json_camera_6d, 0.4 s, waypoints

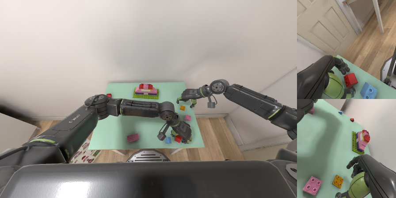R 233 35 640, 1 58 82, -93 -30 22, 48, tips 15 3 124, 15 88 124, 6 44 75, -10 40 66, -21 39 60. L 166 213 547, 0 58 81, -90 -36 26, 43, tips 15 -17 124, 23 -76 125, 7 -75 125, -10 -41 67, -21 -39 60. Base. Head -1 55. Camera 1347, 0 -57 -82
{"right": {"position": [0.233, 0.035, 0.640], "rotation": [-0.370, 0.760, -0.534, -0.929, -0.295, 0.223], "gripper": 0.048, "thumb": [0.015, 0.003, 0.124], "index": [0.015, 0.088, 0.124], "middle": [0.006, 0.044, 0.075], "ring": [-0.010, 0.040, 0.066], "little": [-0.021, 0.039, 0.060]}, "left": {"position": [0.166, 0.213, 0.547], "rotation": [-0.444, 0.729, -0.521, -0.896, -0.360, 0.261], "gripper": 0.043, "thumb": [0.015, -0.017, 0.124], "index": [0.023, -0.076, 0.125], "middle": [0.007, -0.075, 0.125], "ring": [-0.010, -0.041, 0.067], "little": [-0.021, -0.039, 0.060]}, "base": [0.000, 0.000, 0.000], "head": [-0.016, 0.960]}

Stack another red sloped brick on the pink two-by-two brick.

{"right": {"position": [0.233, 0.035, 0.640], "rotation": [-0.370, 0.760, -0.534, -0.929, -0.295, 0.223], "gripper": 0.030, "thumb": [0.016, 0.016, 0.107], "index": [0.016, 0.077, 0.108], "middle": [0.006, 0.044, 0.074], "ring": [-0.010, 0.040, 0.066], "little": [-0.021, 0.039, 0.060]}, "left": {"position": [0.166, 0.217, 0.553], "rotation": [-0.440, 0.733, -0.520, -0.898, -0.357, 0.256], "gripper": 0.030, "thumb": [0.015, -0.024, 0.125], "index": [0.023, -0.067, 0.125], "middle": [0.007, -0.067, 0.125], "ring": [-0.010, -0.041, 0.066], "little": [-0.021, -0.039, 0.060]}, "base": [0.001, 0.000, 0.000], "head": [-0.019, 0.958]}
